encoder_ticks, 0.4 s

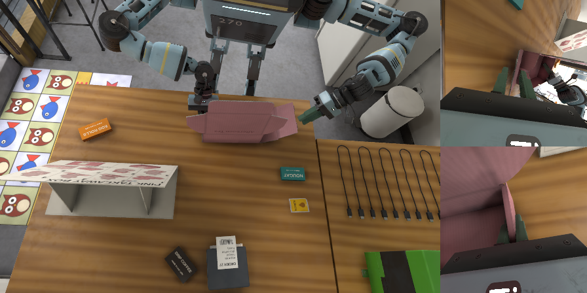R joints 118 32 -109 122 38 -72 93, 516 -88 32, 61 11 -79, 18 -98 1, 9. L joints 109 85 -89 123 -70 42 -142, 451 283 102, 31 -64 -70, 11 -71 70, 25. Torso joints 357. Base. Camera 984 -17 889, -42 1 -91, -15 99 8
3394,2413,808,3432,2475,1226,3106,9,3285,3016,1034,3446,1257,2528,434,25,357,0,0,2048

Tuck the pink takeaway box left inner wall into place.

3387,2413,802,3431,2454,1225,3113,5,3161,3005,992,3372,1485,2404,134,25,357,0,0,2048
